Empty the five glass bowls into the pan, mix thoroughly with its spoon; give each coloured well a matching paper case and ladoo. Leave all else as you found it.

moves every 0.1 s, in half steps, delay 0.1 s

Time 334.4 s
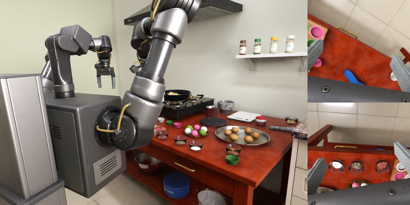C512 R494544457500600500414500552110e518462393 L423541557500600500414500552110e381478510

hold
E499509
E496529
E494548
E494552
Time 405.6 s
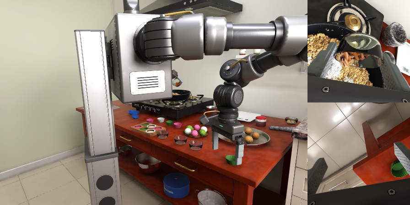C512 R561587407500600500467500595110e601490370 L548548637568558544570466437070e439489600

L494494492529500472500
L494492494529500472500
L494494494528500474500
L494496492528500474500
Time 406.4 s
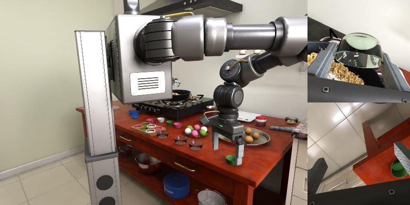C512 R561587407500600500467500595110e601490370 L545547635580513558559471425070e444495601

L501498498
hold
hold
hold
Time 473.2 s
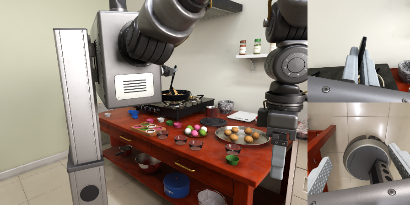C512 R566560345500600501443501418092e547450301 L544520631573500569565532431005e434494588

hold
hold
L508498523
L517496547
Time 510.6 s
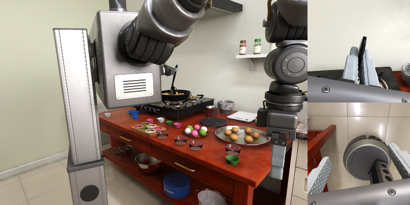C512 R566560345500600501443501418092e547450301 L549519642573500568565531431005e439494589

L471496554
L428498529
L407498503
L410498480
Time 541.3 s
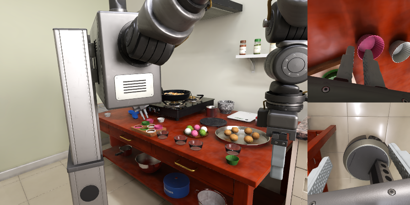C512 R566560345500600501443501418092e547450301 L483606586533594511589466530016e419493584

L511534503
L504516502
hold
L500500500
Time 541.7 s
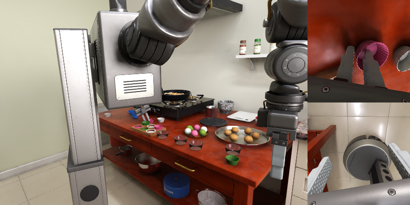C512 R566560345500600501443501418092e547450301 L484611586532594511589466530016e423495585

L500500500500500500497
hold
hold
L500500500500500500497
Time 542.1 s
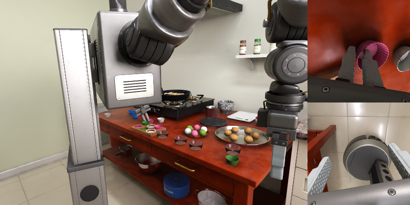C512 R566560345500600501443501418092e547450301 L484611586532594511589466530013e423495585

hold
L500500500500500500497
hold
L500500500500500500497
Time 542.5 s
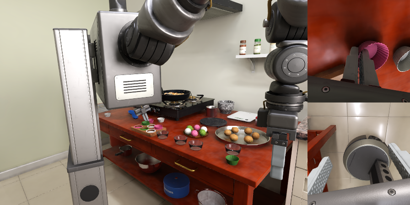C512 R566560345500600501443501418092e547450301 L484611586532594511589466530005e423495585

hold
hold
L500498500500500500509
L500488500
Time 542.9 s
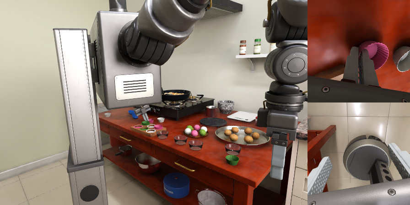C512 R566560345500600501443501418092e547450301 L484611586532594511589466530004e423495585

L500476500
L500458500
L500444500
L500450500
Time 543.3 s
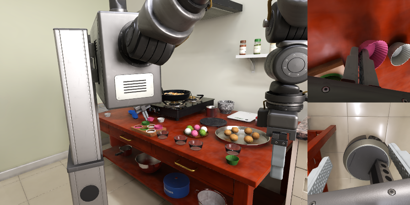C512 R566560345500600501443501418092e547450301 L484603587533594511589466530004e418492583

L500466500
L500484500
hold
hold
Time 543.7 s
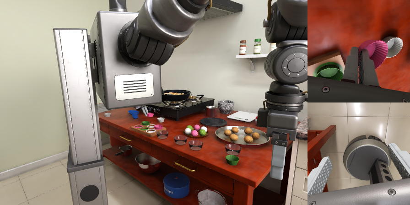C512 R566560345500600501443501418092e547450301 L484598586532594511589466530004e415491582

hold
hold
L495494489500504500500
L485486475500510503500
L470478454500518506500
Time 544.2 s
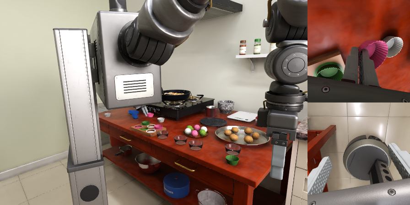C512 R566560345500600501443501418092e547450301 L484597585532594510590466528004e413490582

L458472432500526508500
L450476418498532510500
L445486412498534510500
L445502412498532510500
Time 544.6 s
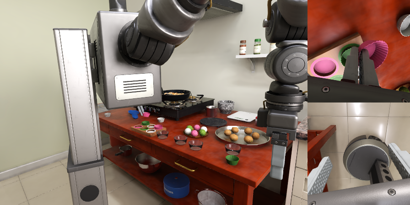C512 R565560345500600501443501418092e547450301 L475592571528596504595472510004e406486578

L450512421497530508500
L465516442497522506500
L478516465498514504500
L491510484
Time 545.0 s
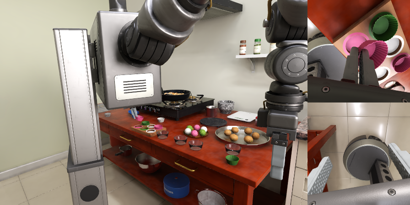C512 R566560345500600501443501418092e547450301 L466595556523597498597477492004e406486578

hold
L500500500500500500500
hold
hold
L500512500
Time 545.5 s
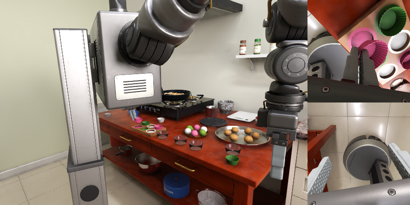C512 R566560345500600501443501418092e547450301 L465595555522597498597477490004e406486578

L499524501
L499538501
L500542503
L500536503
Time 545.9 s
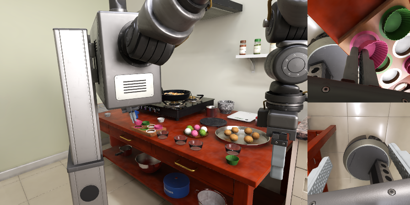C512 R566560345500600501443501418092e547450301 L465602555522597498597477490004e411489580

L499526501500500500512
L499512499
L499504499
hold
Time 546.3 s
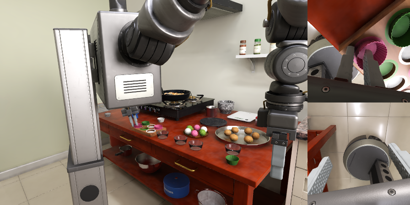C512 R566560345500600501443501418092e547450301 L465606555522597498597477490016e413491582

hold
hold
hold
hold
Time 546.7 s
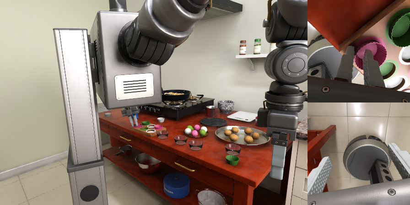C512 R566560345500600501443501418092e547450301 L465606555522597498597477490016e413491582

L497486500
L497470500
L503448506500498500500
L515438516501492499500
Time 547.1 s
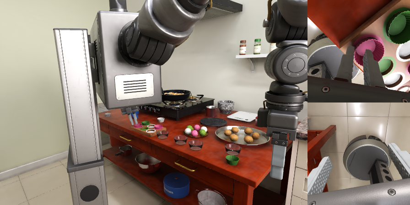C512 R566560345500600501443501418092e547450301 L465600556523597498597477491016e409488579

L540456539502480496500
L566486559500470494500
L581504572502466493500
L584506575502464493500
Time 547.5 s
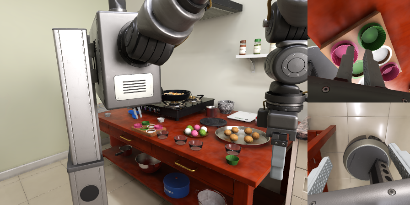C512 R565560345500600501443501418092e547450301 L476595567526596504596474509016e412488581

L583506573502462493500
L581504572502462493500
L577506568503466492500
L569510562502468493500
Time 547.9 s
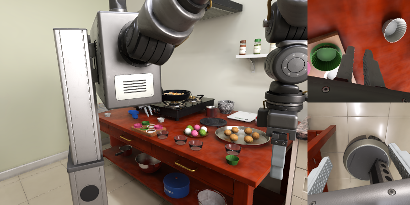C512 R565560345500600501443501418092e547450301 L493596582529595512589468533016e424493585

L551512545502476496500
L532512528502484496500
L512506510
L501502501
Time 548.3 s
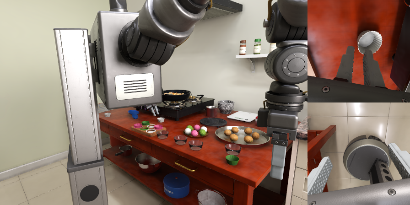C512 R566560345500600501443501418092e547450301 L501598588530594516583466544016e430496587

hold
hold
hold
hold
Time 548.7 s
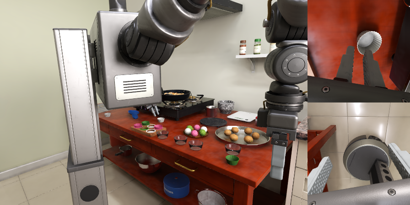C512 R566560345500600501443501418092e547450301 L501598588531594516583465544016e430496587

hold
hold
hold
L503512503
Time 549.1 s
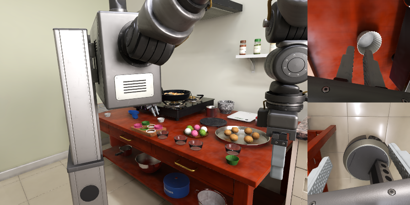C512 R566560345500600501443501418092e547450301 L501598588531594516583465544016e430496587

L508526506
L512540507e537516504
L515548508499500501500
L515544508
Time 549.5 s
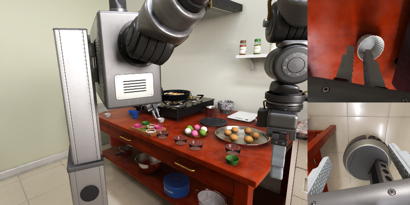C512 R566559345500600501443501418092e547450301 L503606590530594516583466544016e436498588

L510534505
L504516504
L500506500
hold
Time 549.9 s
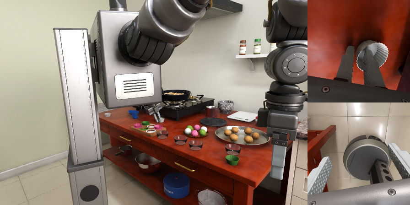C512 R566560345500600501443501418092e547450301 L505611591530594516583466544016e439501588

L500500500500500500497
L500498500500500500496
hold
L500500500500500500497
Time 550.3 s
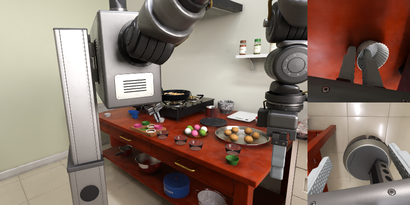C512 R566560345500600501443501418092e547450301 L505610591530594516583466544012e439501588

hold
L500500500500500500497
hold
hold
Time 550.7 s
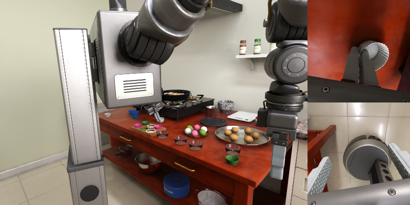C512 R566560345500600501443501418092e547450301 L505610591530594516583466544004e439501588

L500498500
L500490500
L500476500500500500496
L500456500
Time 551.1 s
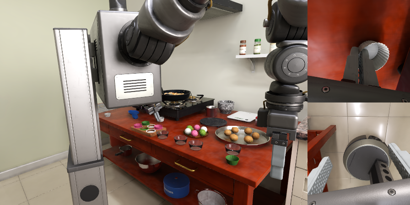C512 R566560345500600501443501418092e547450301 L505608591530594516583466544003e438500588

L500444500
L500450500501500501509
L500468500
L500486500500500500500
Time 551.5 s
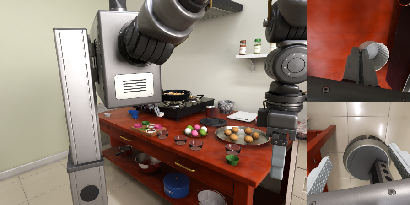C512 R565560345500600501443501418092e547450301 L505599591529594516583466544003e434496588

hold
hold
hold
hold
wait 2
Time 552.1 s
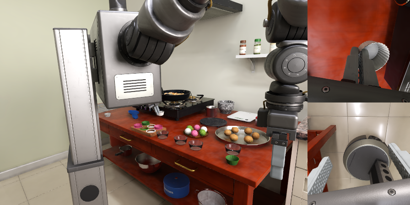C512 R566560345500600501443501418092e547450301 L505598591530594516583466544004e434496588

hold
L495498486500504500500
L488496470500508503500
L476492443498518504500
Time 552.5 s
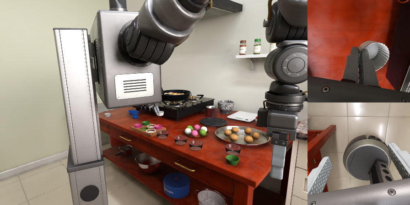C512 R566560345500600501443501418092e547450301 L504598588530594515584467542004e433496587

L469488420497526508500
L461488405497530508500
L455490400497532508500
L451496404495532510500
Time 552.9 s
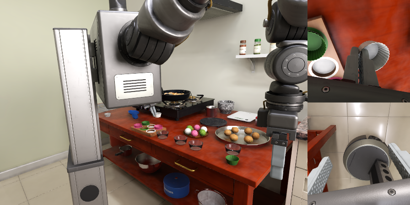C512 R566560345500600501443501418092e547450301 L496595569527596508593472524004e429495587

L453498412497530508500
L464500435498522507500
L476500460498514504500
L489502483
